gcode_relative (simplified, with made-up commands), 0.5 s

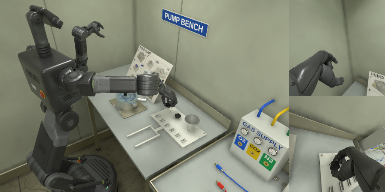R 507 -410 73, 0 0 -100, 61 -79 0, 25, tips 15 25 124, 24 64 125, 6 67 125, -10 40 58, -22 41 52. L 468 159 429, 77 0 -64, -49 -64 -59, 34, tips 15 -13 124, 15 -81 126, 6 -43 74, -10 -41 66, -21 -39 60. Base. Camera -375 -1004 910, 60 55 -59, 68 -74 0

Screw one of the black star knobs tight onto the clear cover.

T1 G91 G1 X-65.7 Y67.8 Z53.6 A-0.3 B0.0 C-12.1 S9.7
T1 M100 (thumb) 1.6 7.6 -2.6
T1 M100 (index) 0.4 -1.9 -1.2
T1 M100 (middle) -0.1 -2.1 -0.7
T1 M100 (ring) -0.1 2.0 -1.3
T1 M100 (little) -0.1 0.5 -1.0
T2 G91 G1 X0.0 Y0.0 Z0.0 A0.0 B0.0 C0.0 S33.4
